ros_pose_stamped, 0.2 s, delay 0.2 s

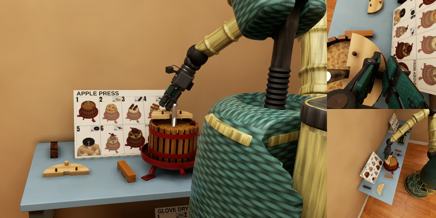R 713 -183 257, 23 44 -87, 88 -48 -1, 15. Camera -386 574 591, 80 -54 -26, -55 -83 5
pose: {position: {x: 0.7134, y: -0.1832, z: 0.2574}, orientation: {x: -0.831, y: -0.494, z: -0.218, w: 0.134}}
gripper: {position: 0.0146}

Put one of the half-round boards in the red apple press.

pose: {position: {x: 0.7101, y: -0.1846, z: 0.2537}, orientation: {x: -0.833, y: -0.492, z: -0.217, w: 0.134}}
gripper: {position: 0.0000}
